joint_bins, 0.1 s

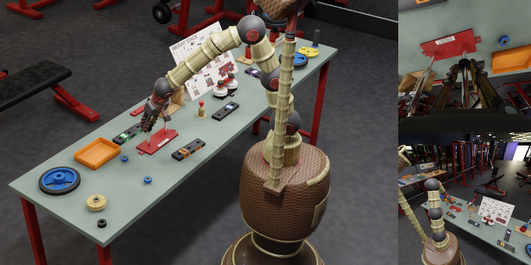R joints -34 17 0 116 -39 36 81, 570 248 128, 45 -14 -88, 29 96 0, 31. Torso joints 96. Base. Camera -687 1802 1463, 44 -69 -57, -84 -54 1

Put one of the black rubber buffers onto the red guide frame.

128 131 133 128 119 122 139 46 128 128 128 128
